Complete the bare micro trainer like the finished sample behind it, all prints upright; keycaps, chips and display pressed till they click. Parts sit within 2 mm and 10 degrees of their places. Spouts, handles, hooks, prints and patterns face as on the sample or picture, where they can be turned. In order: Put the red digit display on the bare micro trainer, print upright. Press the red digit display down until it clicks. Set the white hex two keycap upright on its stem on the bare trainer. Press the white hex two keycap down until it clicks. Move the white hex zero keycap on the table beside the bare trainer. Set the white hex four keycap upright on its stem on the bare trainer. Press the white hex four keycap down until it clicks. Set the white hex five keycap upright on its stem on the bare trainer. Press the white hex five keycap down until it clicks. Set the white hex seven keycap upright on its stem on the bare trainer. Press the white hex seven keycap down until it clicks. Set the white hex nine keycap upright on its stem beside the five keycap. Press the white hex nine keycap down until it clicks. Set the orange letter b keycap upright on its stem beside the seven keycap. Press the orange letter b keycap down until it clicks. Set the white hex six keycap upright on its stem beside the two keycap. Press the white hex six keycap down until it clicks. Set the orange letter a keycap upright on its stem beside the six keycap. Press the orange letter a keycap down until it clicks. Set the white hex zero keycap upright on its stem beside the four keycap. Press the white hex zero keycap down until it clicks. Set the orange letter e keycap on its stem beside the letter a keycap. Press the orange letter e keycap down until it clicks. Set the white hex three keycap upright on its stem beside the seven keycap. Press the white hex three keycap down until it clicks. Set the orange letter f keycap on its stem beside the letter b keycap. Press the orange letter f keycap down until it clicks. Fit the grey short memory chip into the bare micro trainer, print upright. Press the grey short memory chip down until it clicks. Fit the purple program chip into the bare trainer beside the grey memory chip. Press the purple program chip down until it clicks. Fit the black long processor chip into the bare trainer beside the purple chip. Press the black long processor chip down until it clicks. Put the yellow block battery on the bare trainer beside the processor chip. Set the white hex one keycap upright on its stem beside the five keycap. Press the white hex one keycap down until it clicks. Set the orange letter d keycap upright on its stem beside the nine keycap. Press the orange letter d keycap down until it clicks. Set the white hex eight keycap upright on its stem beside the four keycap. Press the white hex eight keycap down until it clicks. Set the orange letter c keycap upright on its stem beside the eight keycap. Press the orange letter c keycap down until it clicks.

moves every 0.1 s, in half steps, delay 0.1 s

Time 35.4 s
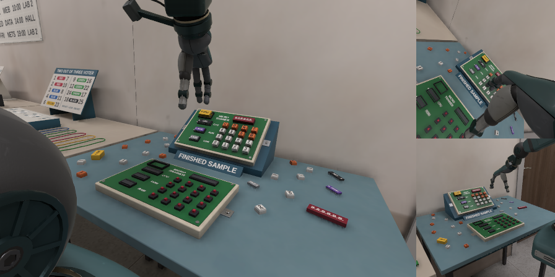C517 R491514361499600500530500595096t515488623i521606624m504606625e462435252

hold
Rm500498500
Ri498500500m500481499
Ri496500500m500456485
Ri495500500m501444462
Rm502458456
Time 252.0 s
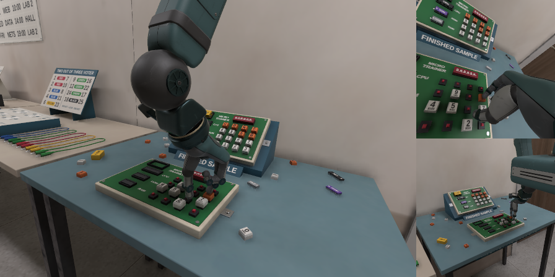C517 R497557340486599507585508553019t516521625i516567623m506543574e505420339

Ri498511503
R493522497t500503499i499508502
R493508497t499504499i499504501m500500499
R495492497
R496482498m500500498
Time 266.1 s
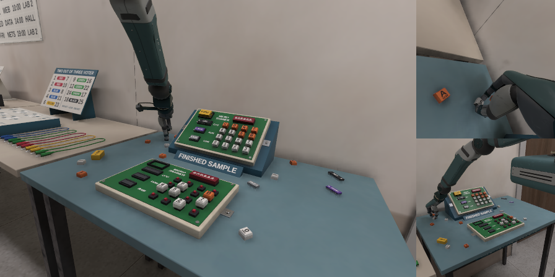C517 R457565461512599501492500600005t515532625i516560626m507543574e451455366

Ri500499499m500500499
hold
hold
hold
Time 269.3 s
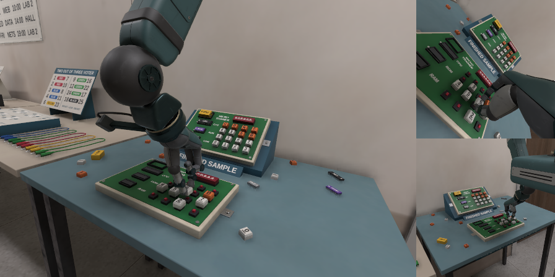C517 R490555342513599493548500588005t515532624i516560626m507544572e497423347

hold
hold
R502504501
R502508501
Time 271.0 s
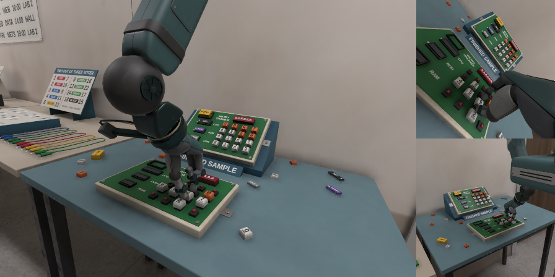C517 R491558342513599493548500588007t515532623i516564626m507544572e498425347

Rt500482501m499500501
R496502494t500481501
Rt500481501
R496502494t500480502
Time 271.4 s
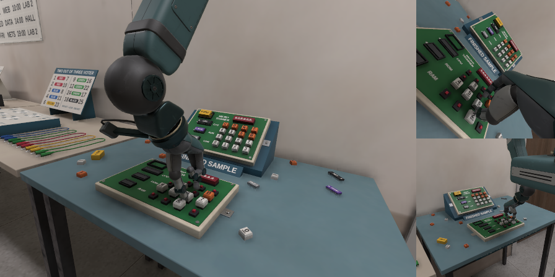C517 R491558342513599494548499588016t515527622i515572626m506543574e498425347

R495500496499500502500t500479502
R497494496t499478502
R495490496499502502500t499478502
R493486492503510508500t499478501
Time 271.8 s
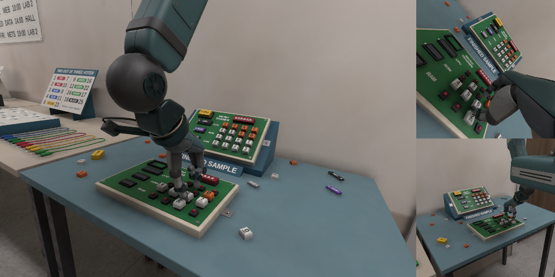C517 R491557342513599493548500588023t515520624i515572626m506544574e498424347

R494484490506524516500t500498501
R489488486509540527500t500512500
R485494480512554535500t500516500
R485498480511552532500t500512499
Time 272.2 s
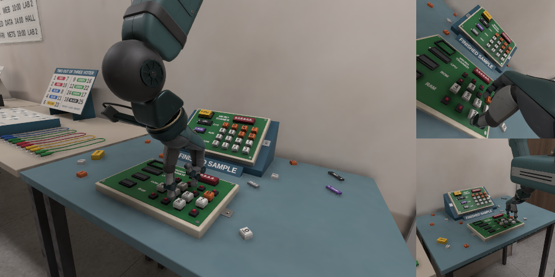C517 R489554340498600497565504576030t515513625i515572626m506544574e498421346

R490502484508540524500
R495506493505522513500
R497510496
R498516499
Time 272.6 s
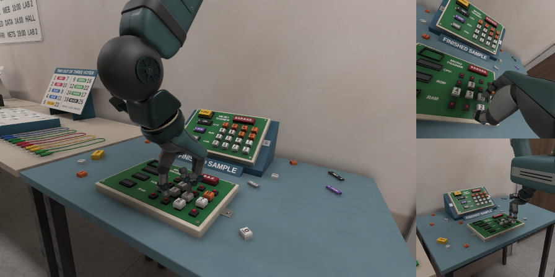C517 R486555338483598505580511559022t515521624i515572626m506544574e500421344

R500522500
R500524500
R498530499
hold
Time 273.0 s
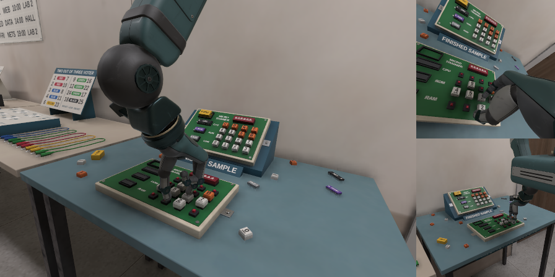C517 R487557338485599506580509559020t515521624i515569624m506543574e500423344

R493526497i499505501
Ri499507502
hold
Ri499508503
Ri499509503
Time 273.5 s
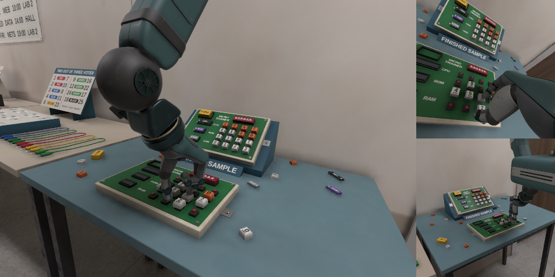C517 R487557338486599507581508559019t515522624i516568624m506544574e501425344

R493522497t500504500i499503502
R493508497t500501500i499504502
R493494497t500501500i499503501m500500499
R495482497i499501501
R496474505496498503500t500501500
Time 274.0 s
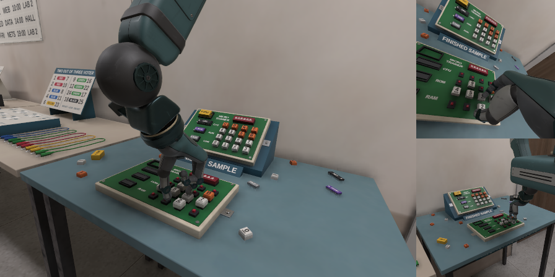C517 R486556338484599505580510559019t515523624i515571625m506544574e500423344

R490480526497488501500i500499500m500500499
R479492554498478499500t500502500i500497500m500500501
R466500586501468498500t500501500i500498500m500500501
R454500609502460496500m500500501
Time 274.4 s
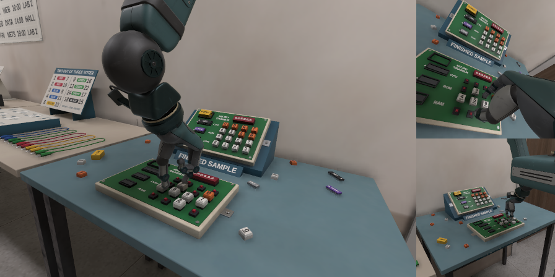C517 R483553344484599502574511567017t515525624i515569626m506543573e495417347

R448500628502458496500i500498500
R444500635502460496500
R441500638504462497500
R441498638504466495500t500501500i500500499m500500501
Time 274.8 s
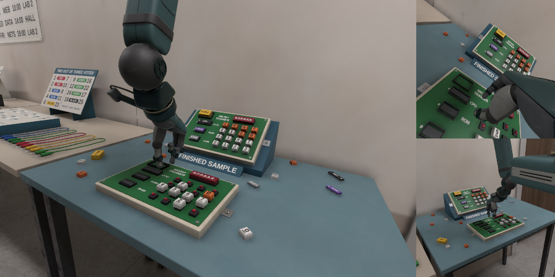C517 R474553370486599499552508585016t515525624i515568626m506543573e477412356

R441498638504470497500
R441498638504472497500
R442500636504474497500
R442500636504478495500
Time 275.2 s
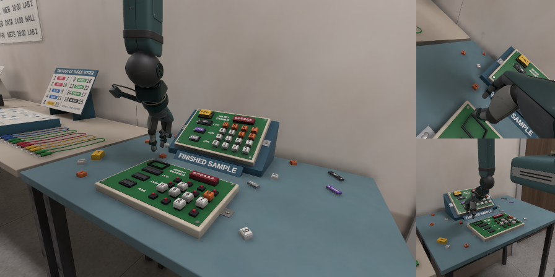C517 R462553398489599498533506594015t515525624i515568625m506543574e462411361

R442500634505480498500
R442500634505482498500i500499500
R444500635506482496500
R446502632504484495500
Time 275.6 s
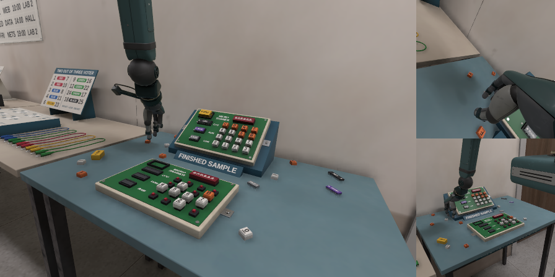C517 R452553422491600499521503598015t515525624i516568625m506543574e452417364

R452510614504486497500
R462520593503490499500
R477530558
R492534527
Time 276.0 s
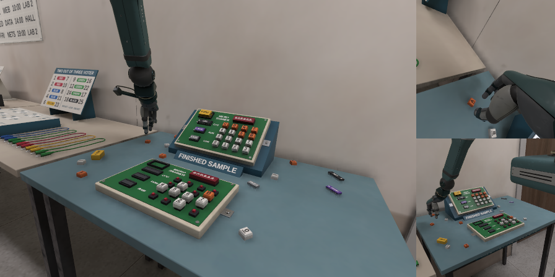C517 R441555447493600499510501600015t515526624i516567625m506543574e446429367

R499526506
R500512500503500499500
hold
hold
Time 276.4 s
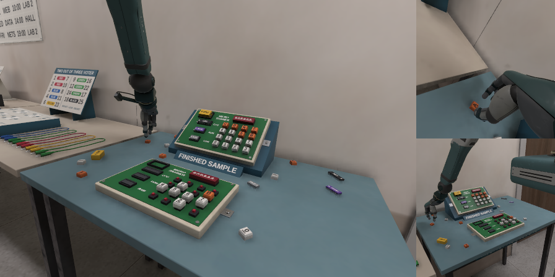C517 R441559449493600500509500600015t515526624i516567625m506543574e445436367

hold
R500506500500500500500
R500512500
R497524501501498498500
R496530503
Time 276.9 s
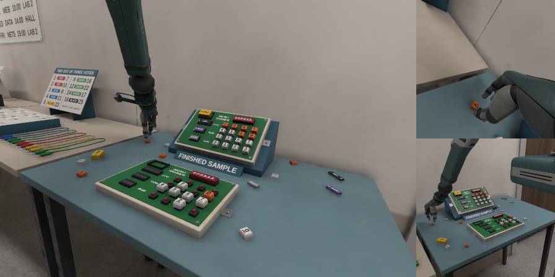C517 R441560449493600501509500600015t515526624i516567625m506543574e445437367

R497528501
R500518500
R500508500500500500500
R500502500
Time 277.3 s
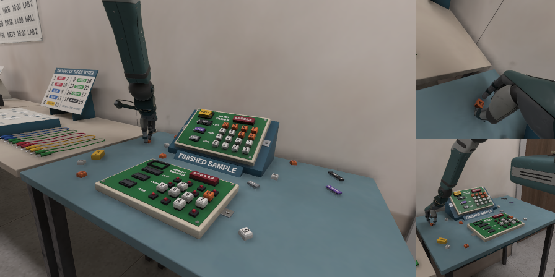C517 R440565450494600501508500600015t515526624i516567625m506543574e445443367

hold
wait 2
R500500500501498498500t500504500i500498501
R500500500499496497500
Rt500504500i500497500
